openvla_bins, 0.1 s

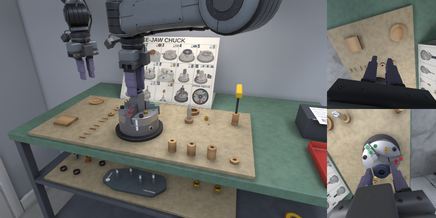R -85 -64 659, 2 90 43, -32 41 -85, 48. L -287 -127 799, 2 90 43, 68 -33 65, 24. Base. Camera 382, -2 -90 -43

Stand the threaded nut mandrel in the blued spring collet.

128 121 125 128 128 128 129 128 128 128 128 128 128 64 128 128 128
